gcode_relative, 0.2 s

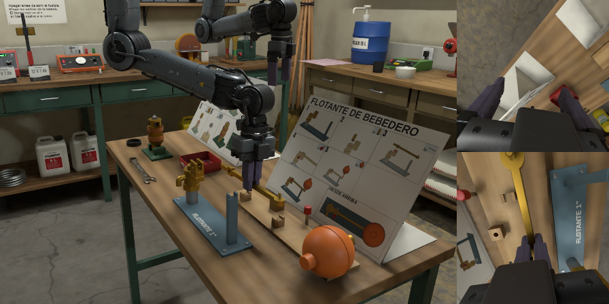R 380 -227 97, 0 -8 -100, -51 -86 6, 10. L 272 171 283, 0 0 -100, 0 -100 0, 94. Base. Camera 762 -988 510, -47 80 -36, 86 51 0

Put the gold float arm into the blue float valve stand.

T1 G91 G1 X-15.6 Y-27.2 Z34.3 A-4.5 B-0.4 C0.6 S0.4
